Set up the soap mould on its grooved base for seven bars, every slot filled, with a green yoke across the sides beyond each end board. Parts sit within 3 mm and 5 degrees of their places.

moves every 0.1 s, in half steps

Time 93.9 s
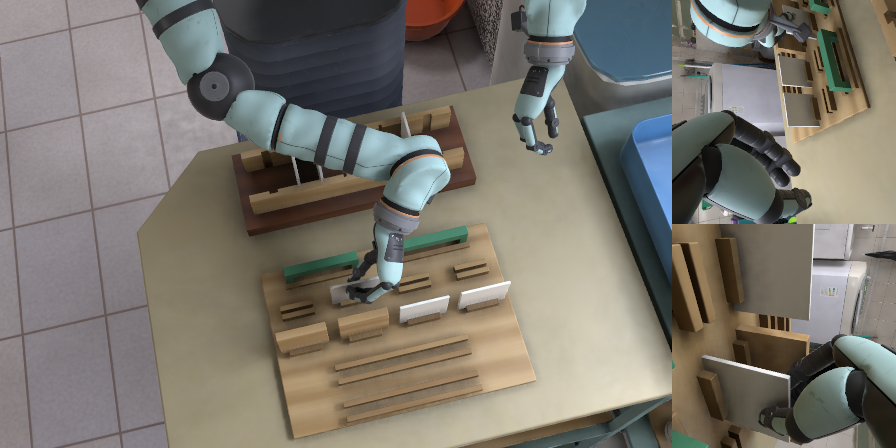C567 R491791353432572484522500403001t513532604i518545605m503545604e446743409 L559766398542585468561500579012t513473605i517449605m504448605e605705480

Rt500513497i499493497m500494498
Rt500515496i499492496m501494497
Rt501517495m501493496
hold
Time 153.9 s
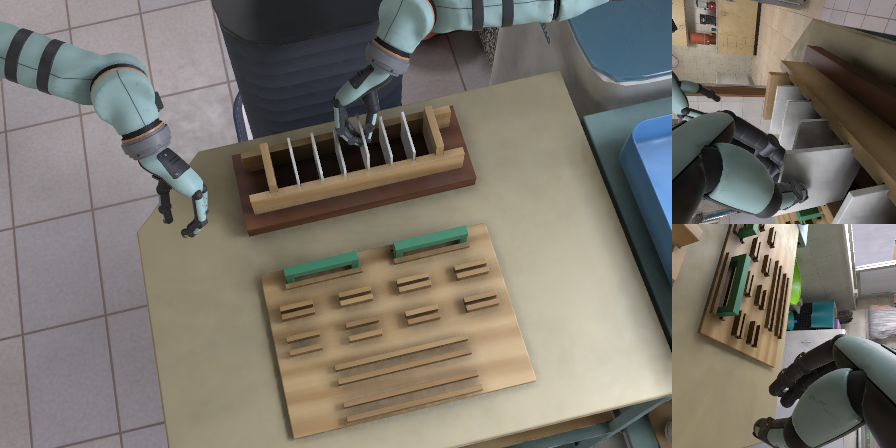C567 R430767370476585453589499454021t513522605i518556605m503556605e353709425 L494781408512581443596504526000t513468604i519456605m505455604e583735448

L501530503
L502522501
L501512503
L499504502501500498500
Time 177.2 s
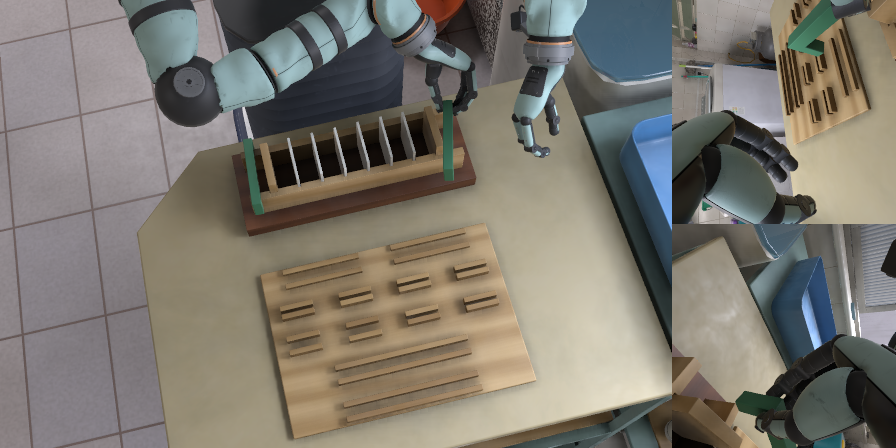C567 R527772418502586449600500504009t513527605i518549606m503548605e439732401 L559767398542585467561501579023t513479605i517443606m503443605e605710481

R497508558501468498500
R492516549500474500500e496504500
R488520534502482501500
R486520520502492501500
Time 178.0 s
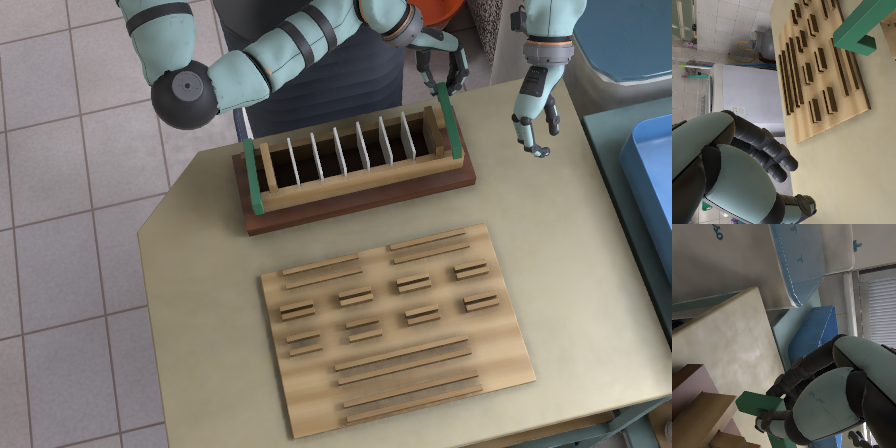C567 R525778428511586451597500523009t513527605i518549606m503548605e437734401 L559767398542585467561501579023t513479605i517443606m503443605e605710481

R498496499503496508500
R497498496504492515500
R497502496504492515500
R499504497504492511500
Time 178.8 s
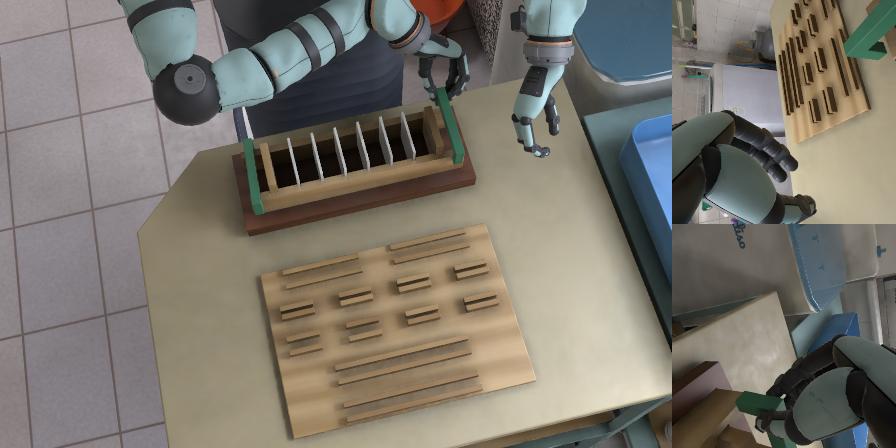C567 R525780427504589455595510529009t514527605i518549606m503548605e439730400 L559767398542585467561501579023t513479605i517443606m503443605e605710481

R496500505502500501500
R497502507500500500500
R497502507496500498500
R497504507492500498500
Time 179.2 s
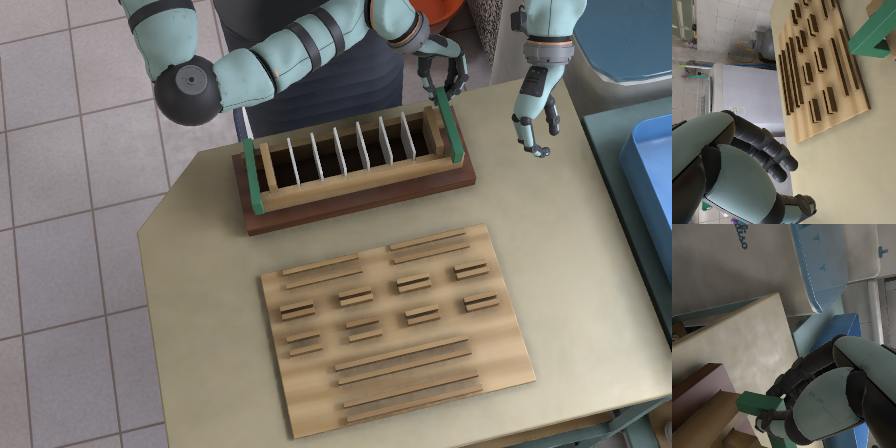C567 R524781428505589454595510529009t514527605i518549606m503548605e439731401 L559767398542585467561501579023t513479605i517443606m503443605e605710481

R497506505492500498500
R497506505494500499500
R496508503495500497500
R497510501495500497500
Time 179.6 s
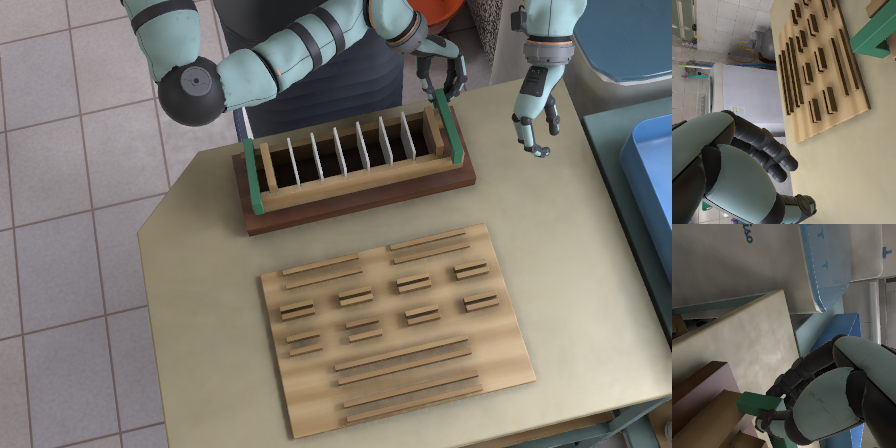C567 R524783428506586450595510528009t514527605i518549606m503548605e440733402 L559767398542585467561501579023t513479605i517443606m503443605e605710481

hold
hold
hold
R496506503
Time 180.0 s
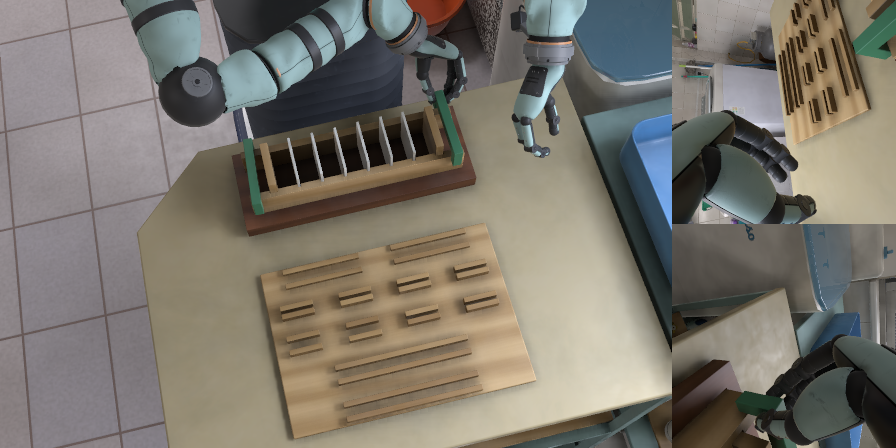C567 R524784428506586449595510528009t514527605i518549606m503548605e440734402 L559767398542585467561501579023t513479605i517443606m503443605e605710481

R496516503501500498500
R497516501
R498510499
R497504501
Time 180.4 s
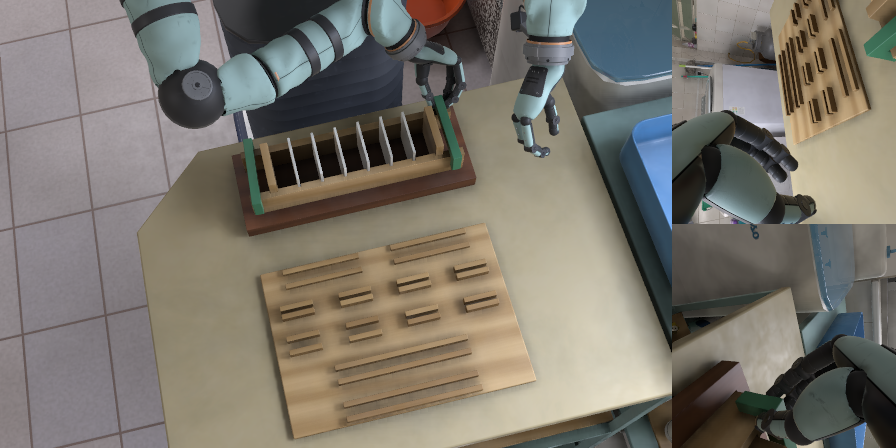C567 R524787428506586449595510528009t513527605i518549606m503548605e439736403 L559767398542585467561501579023t513479605i517443606m503443605e605710481

hold
hold
hold
Rt499502499i500497499m501500500
Rt501500500i500499500m500499500
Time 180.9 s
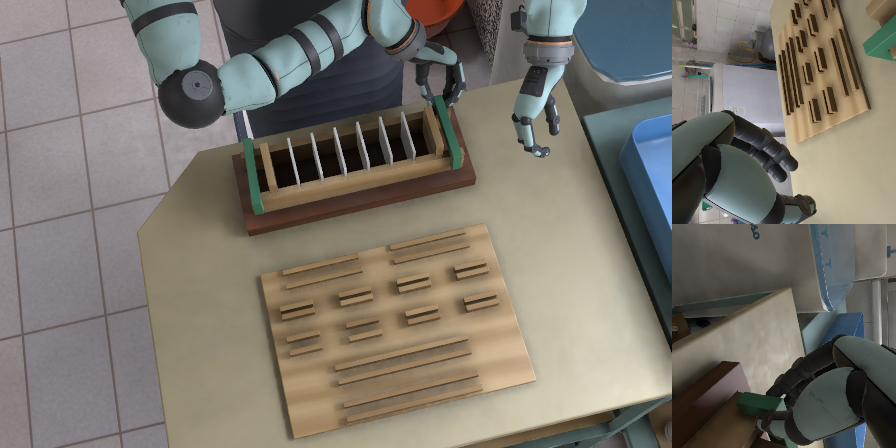C567 R524787428506586449595510528009t513527605i518549606m503548605e439736403 L559767398542585467561501579023t513479605i517443606m503443605e605710481

Rt500499500i500501500m500501500
Rt500499500i500502500m500501500
Rt500499500i500503500m500502500
Rt500498500i500503500m500503500
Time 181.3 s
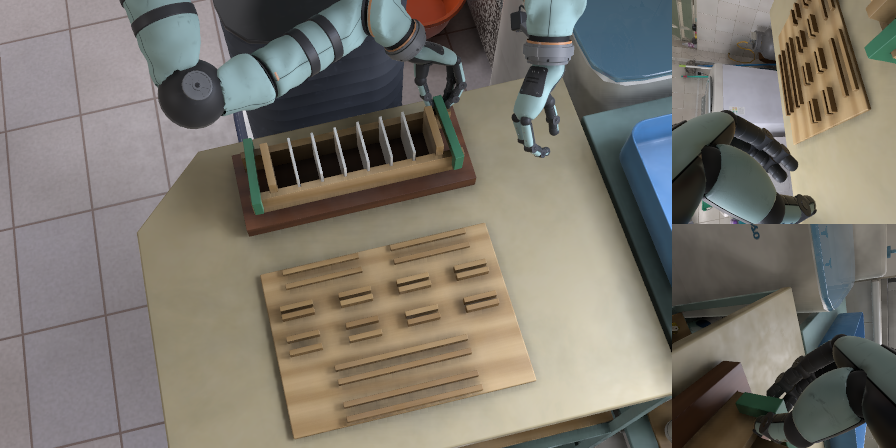C567 R524788428506586449595510528014t513524606i518552606m503550606e439736403 L559767398542585467561501579023t513479605i517443606m503443605e605710481

Rt500495499i500507499m500508499
Rt500496499i500505500
Rt499498499i500504500m500505500
hold
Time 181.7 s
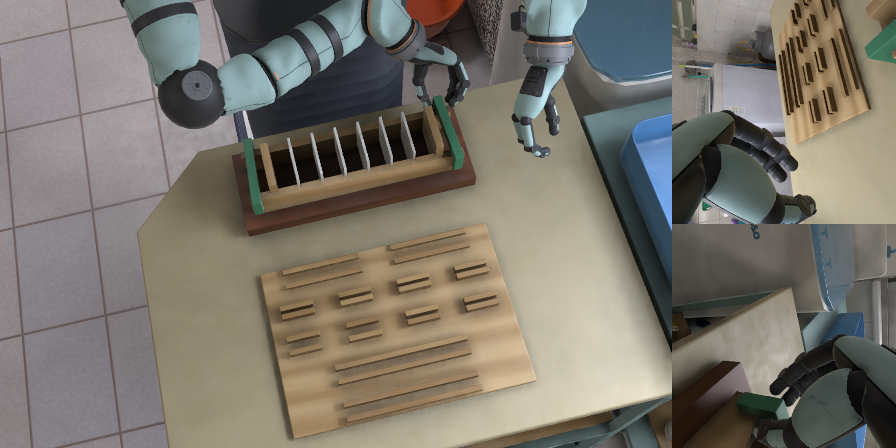C567 R524788428506586449595510528024t513521605i518557606m503557605e439736403 L559767398542585467561501579023t513479605i517443606m503443605e605710481

R497488505
R496472514
R494452513
R489434504
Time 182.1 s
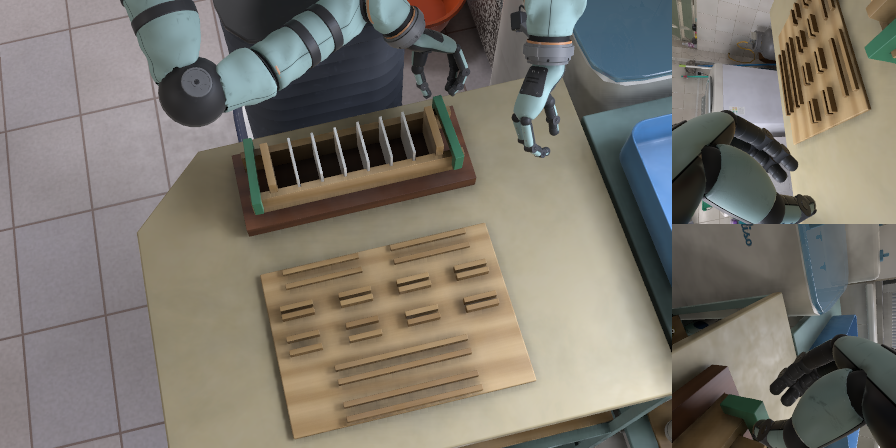C567 R524780430507586449595509528024t513521604i518557606m503557605e440734402 L559767398542585467561501579023t513479605i517443606m503443605e605710481

R469440486498506499500
R440462463499514497500
R420480449499520497500
R413490446498520499500e414486480
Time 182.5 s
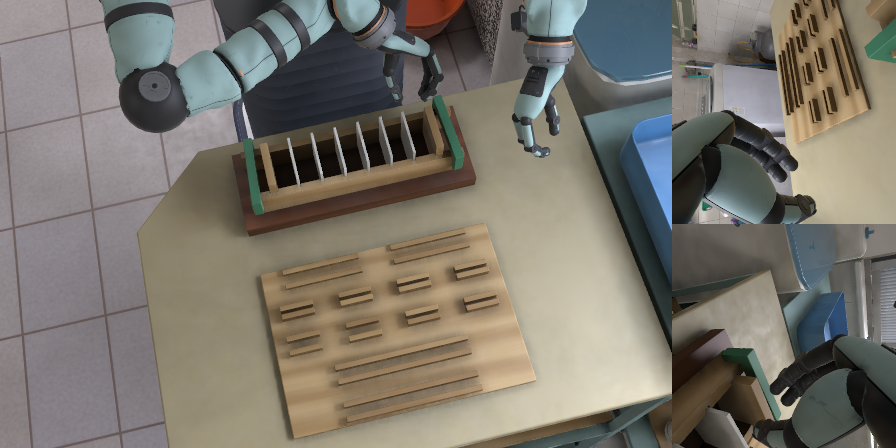C567 R510773421503586448598508518024t513521604i518557606m503557605e429728397 L559767398542585467561501579023t513479605i517443606m503443605e605710481

R413492446498520499500e411484487 Le500494496
R415492447499522497500e406486493
R413492446499522497500e402486501
R413492446498520499500
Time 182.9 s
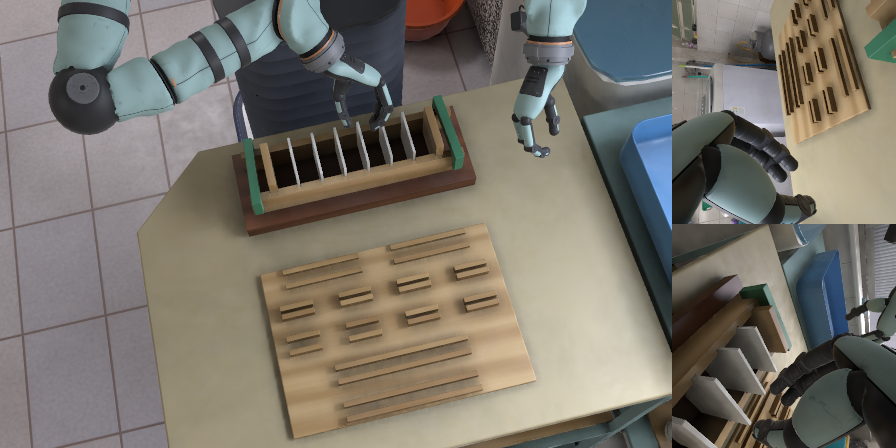C567 R491771409497585448600506503024t513521604i518557606m503557605e408725396 L559767398542585467561501579023t513479605i517443606m503443605e605709481

R413492446498522499500
R413492446498522499500
R413492446498520499500
R414490444499520497500
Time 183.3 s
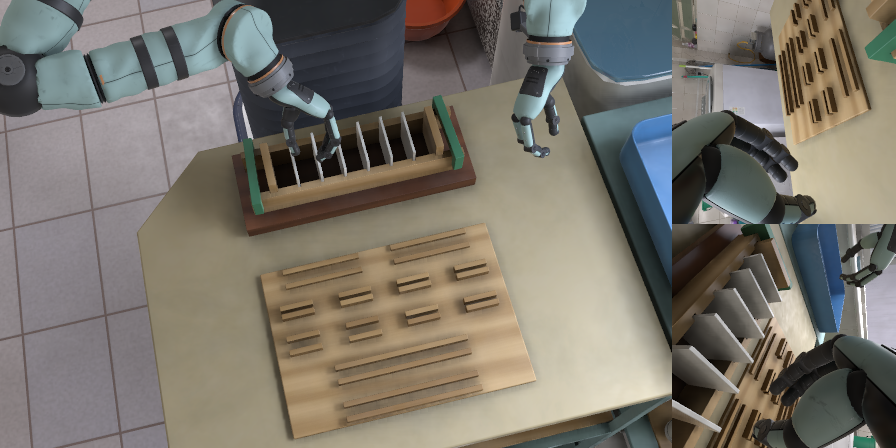C567 R472770397490585448599504487024t513521604i518557606m503557605e386721400 L559767398542585467561501579023t513479605i517443606m503443605e605709481

R413492446499522497500
R415490447498522499500
R415490447498520499500
R415492445499520497500e436458547
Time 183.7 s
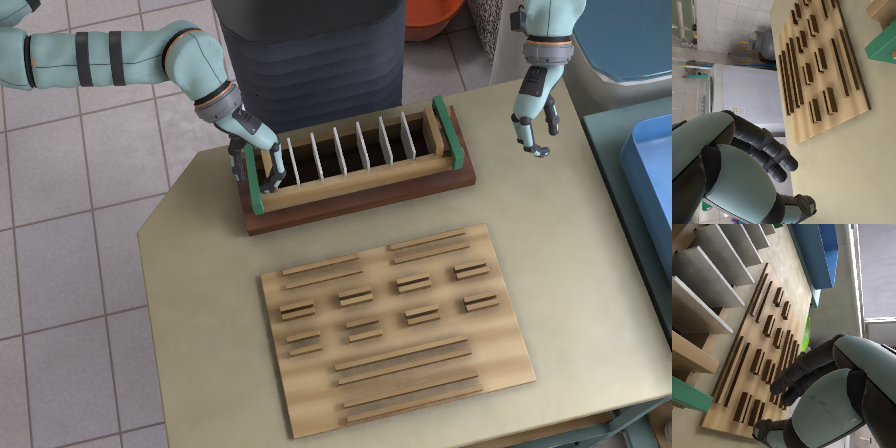C567 R453769385484585450596502472024t513521604i518557606m503557605e368714410 L559766398542585467561501579023t513479605i517443606m503443605e605709481

R418492448499520497500
R423490453498518499500
R432492457498516499500
R442494464498514499500
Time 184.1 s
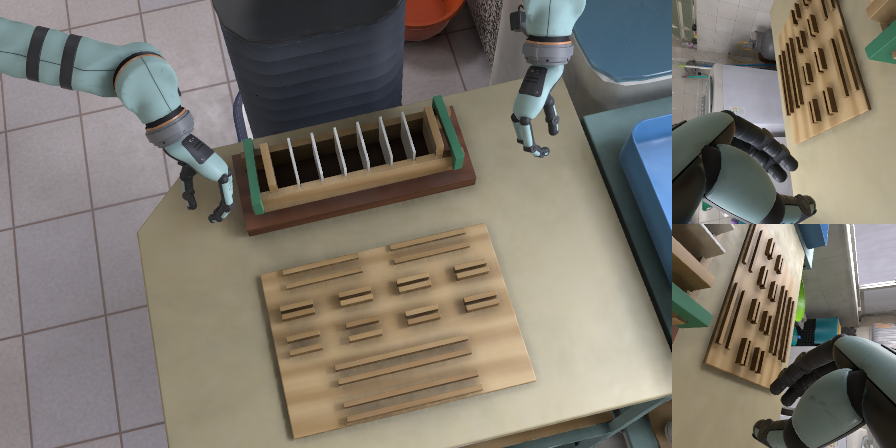C567 R437767374478585452591500460024t513521604i518557606m503557605e358706420 L559766398542585467561501579023t513479605i517443606m503443605e605709481

R455494470498512499500
R465494477498510499500
R474494485
R489496495500502500500
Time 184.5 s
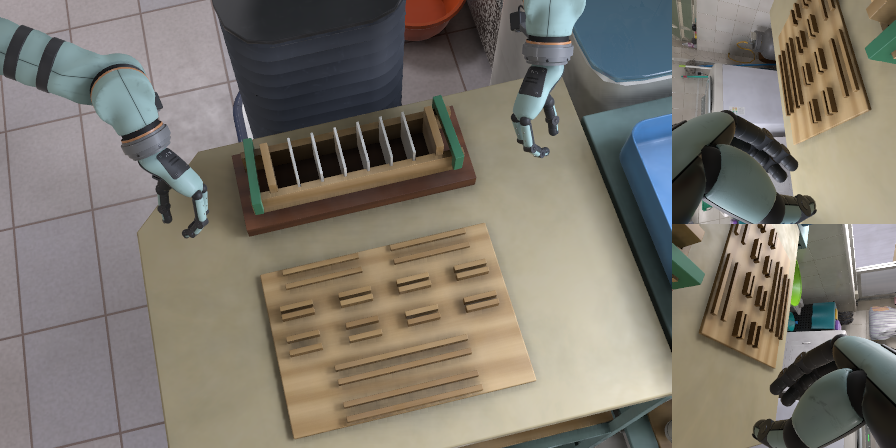C567 R430767369476585453589500455024t513521604i518557606m503557605e355703424 L559766398542585467561501579023t513479605i517443606m503443605e605709481

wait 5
R501496503
hold
R501498503
hold
hold
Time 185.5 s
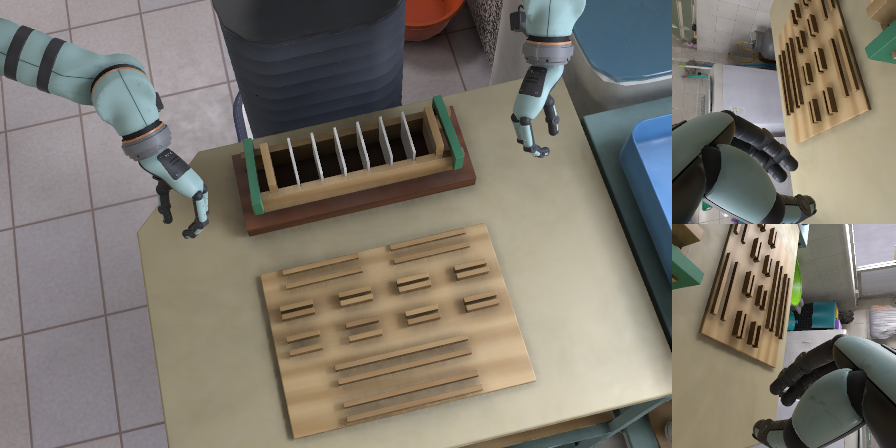C567 R430767369476585453589500454024t513521604i518557606m503557605e355703424 L559766398542585467561501579023t513479605i517443606m503443605e605709481

R502506510505504489500
R506514516511510476500
R505518518514512471500
R504520520512510470500
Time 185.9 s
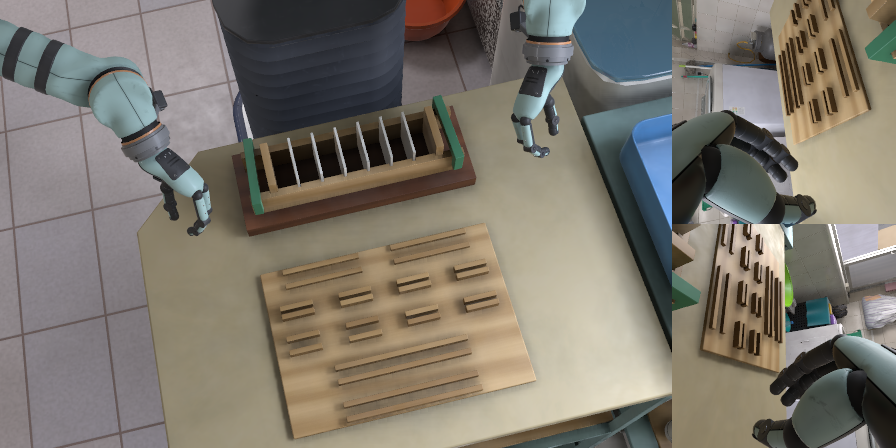C567 R432770372486591460585491449024t513521604i518557606m503557605e353705425 L559766398542585467561501579023t513479605i517443606m503443605e605709481

R504520520512510470500
R504522520514510469500
R505522518514512469500
R507522519512512470500
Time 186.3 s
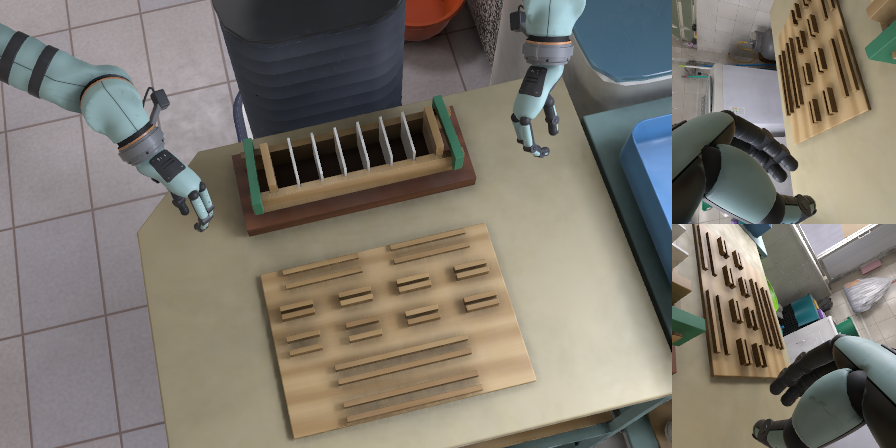C567 R433775376505595470577477440024t513521604i518557606m503557605e351709429 L559766398542585467561501579023t513479605i517443606m503443605e605709481

R506522520512510470500
R504520520512510470500
R505522518512512470500
R506522520512512470500
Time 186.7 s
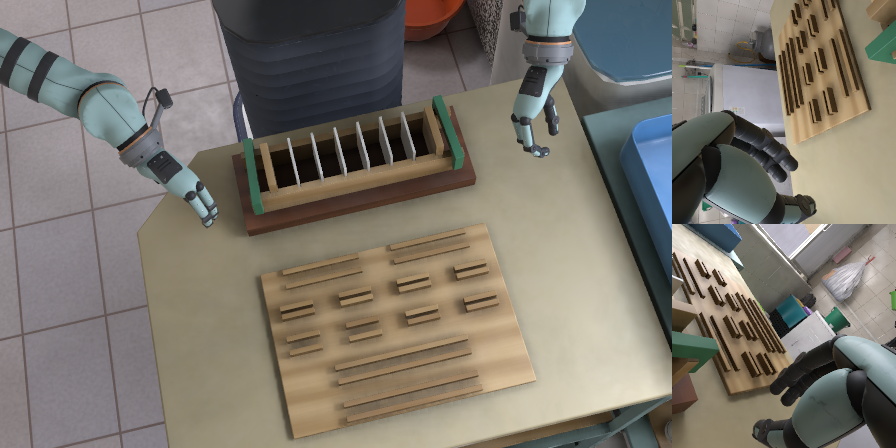C567 R435781380524594478565467431024t513521604i518557606m503557605e348717434 L559766398542585467561501579023t513479605i517443606m503443605e605709481

R506522520513510468500e492544527
R509524519514510471500e495552529
R517524521512510475500e500560529
R523522522508508479500
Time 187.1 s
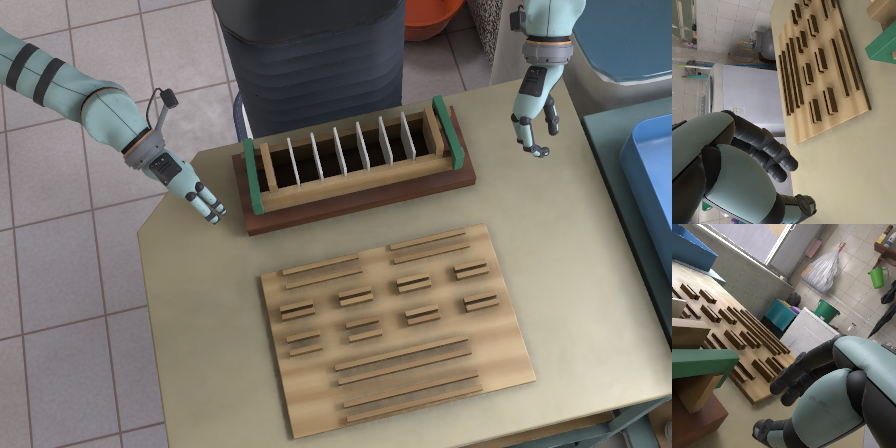C567 R438786385543589484551462423024t513521604i518557606m503557605e347728440 L559766398542585467561501579023t513479605i517443606m503443605e605709481

R526516519503504488500
R525510512
R514504507
hold
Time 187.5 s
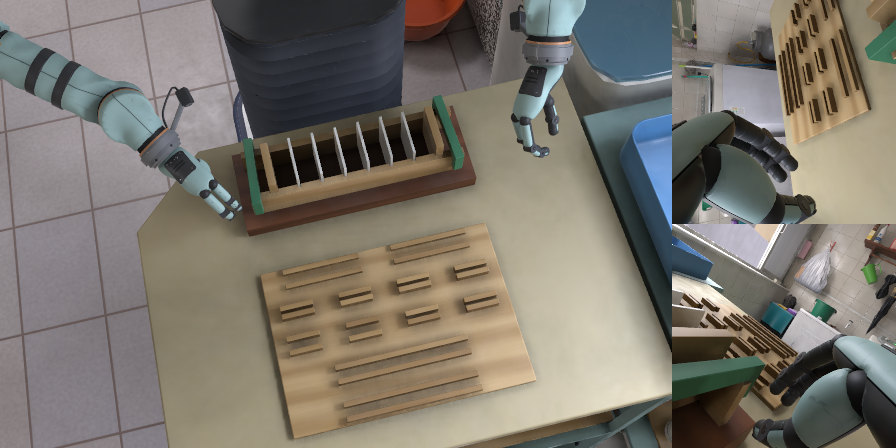C567 R443789387547587485548460422024t513521604i518557606m503557605e349735442 L559766398542585467561501579023t513479605i517443606m503443605e605709481

hold
hold
R509496504
R517496506
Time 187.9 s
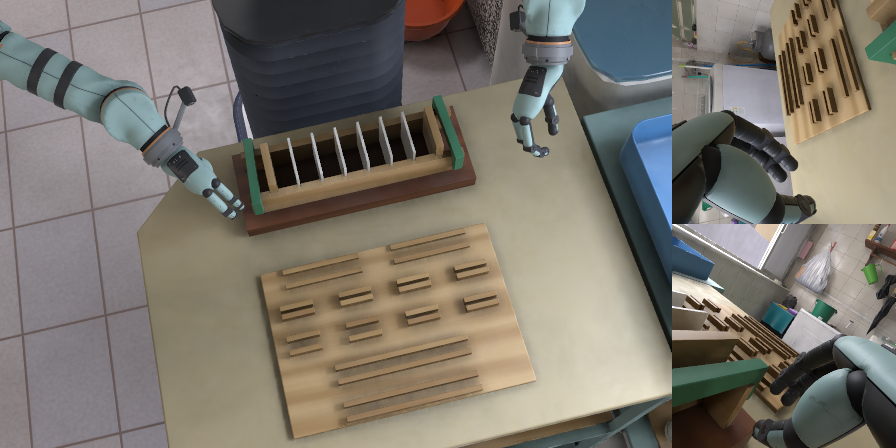C567 R445789388547587485548460422024t513521604i518557606m503557605e349736442 L559766398542585467561501579023t513479605i517443606m503443605e605709481

R515496505501500503500
R512496503
R509498504500502500500
R509496504
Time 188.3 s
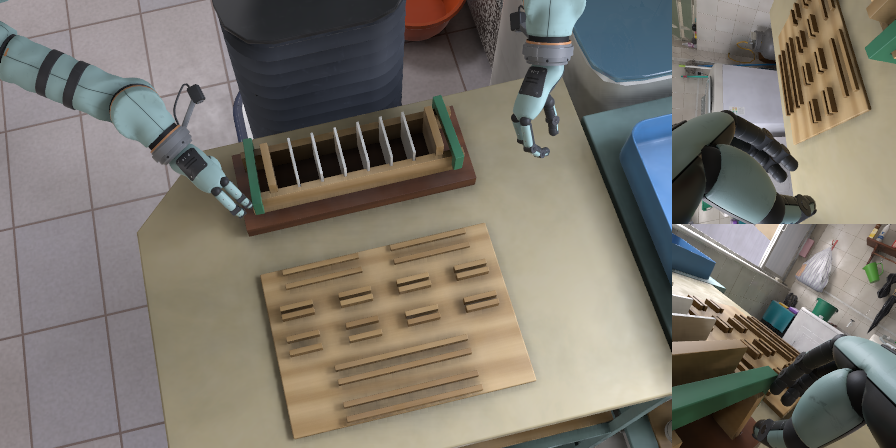C567 R447789388546587485548461421024t513521604i518557606m503557605e351737440 L559767398542585467561501579023t513479605i517443606m503443605e605709481

hold
R504498502
hold
hold
hold
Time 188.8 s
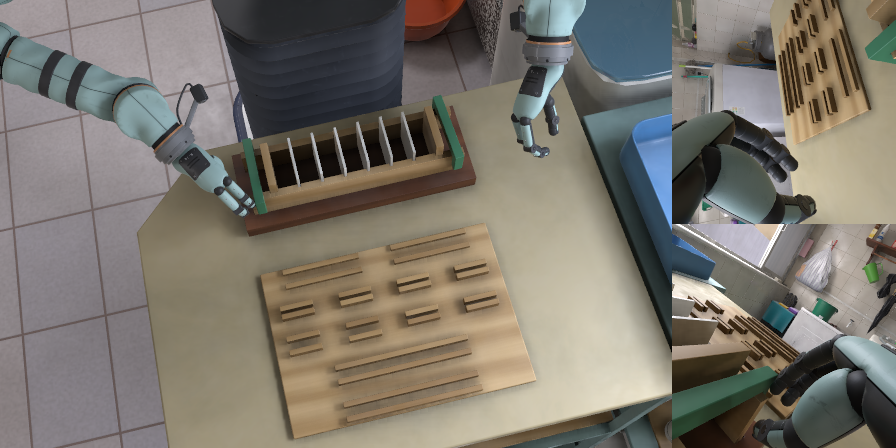C567 R448789388546587485548461421024t513521604i518557606m503557605e351738440 L559766398542585467561501579023t513479605i517443606m503443605e605709481

R485492499
R469486495
R459478489
R451468486
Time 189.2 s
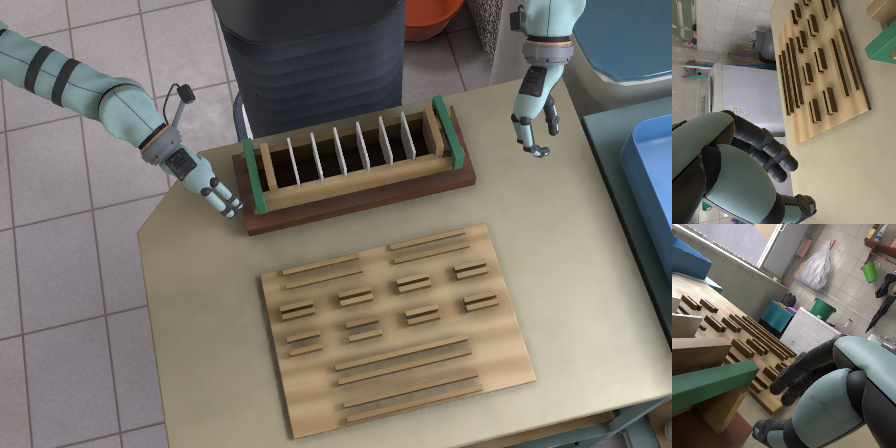C567 R442787387546587485548461421024t513521604i518557606m503557605e348733441 L559766398542585467561501579023t513479605i517443606m503443605e605709481

R450460483
R455456483
R462460487
R469466490
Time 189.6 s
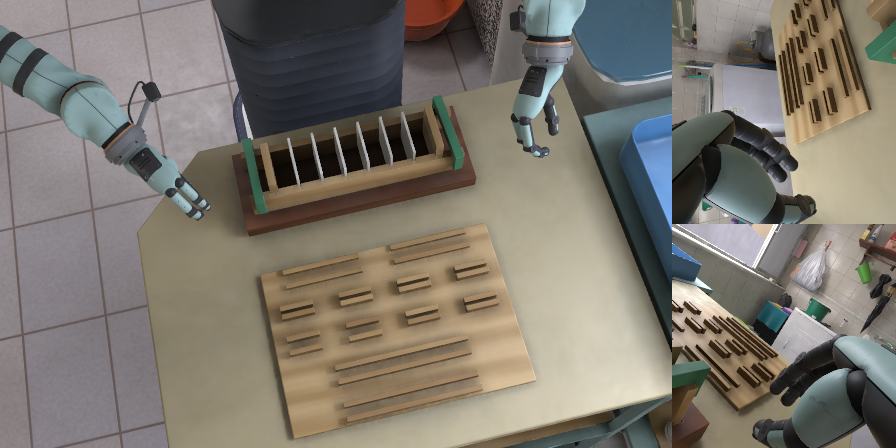C567 R432778383546587485548461421024t513521604i518557606m503557605e344720444 L559766398542585467561501579023t513479605i517443606m503443605e605709481

R476472491
R481478493
R490486498
hold
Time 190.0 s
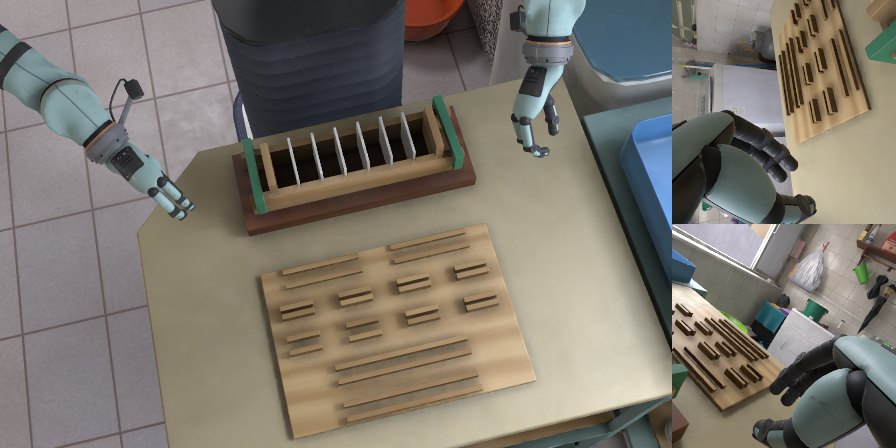C567 R428774381546587485548461421024t513521604i518557606m503557605e343714445 L559766398542585467561501579023t513479605i517443606m503443605e605709481

R499498502
hold
hold
hold
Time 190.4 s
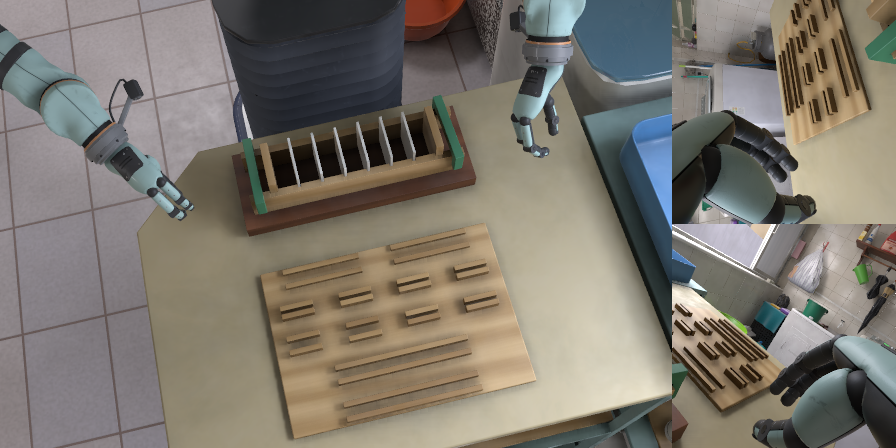C567 R428774381546587485548461421024t513521604i518557606m503557605e343714445 L559766398542585467561501579023t513479605i517443606m503443605e605709481

hold
hold
hold
hold
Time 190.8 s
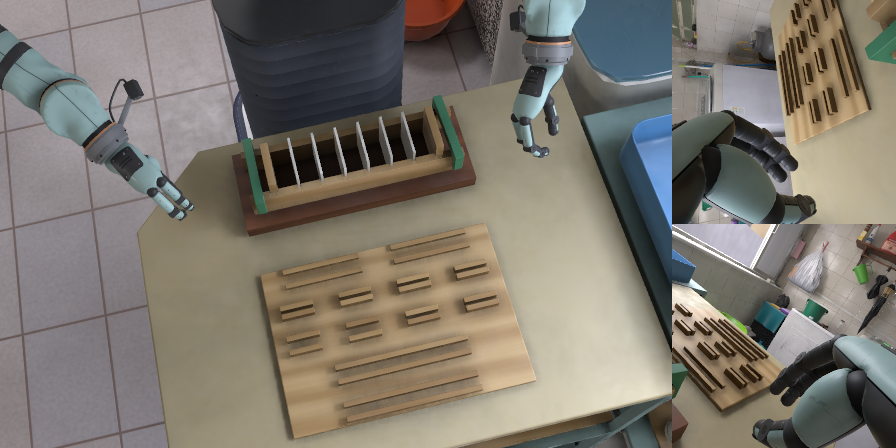C567 R428774381546587485548461421024t513521604i518557606m503557605e343714445 L559766398542585467561501579023t513479605i517443606m503443605e605709481

done
